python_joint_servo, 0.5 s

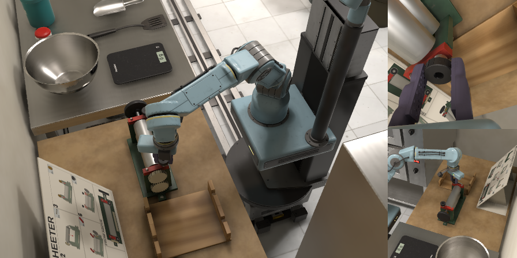R joints -49 35 -31 62 -16 106 -78, 542 313 156, 0 0 -100, -91 40 0, 29. Torso joints 349. Camera 659 1010 1197, -17 -59 -79, -95 30 -2
arm.servo_j([-0.853, 0.606, -0.543, 1.083, -0.284, 1.848, -1.362])
arm.gripper.move(0.029)
torso.move(0.349)

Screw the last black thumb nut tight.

arm.servo_j([-0.949, 0.720, -0.846, 0.991, -0.132, 1.977, -0.395])
arm.gripper.move(0.020)
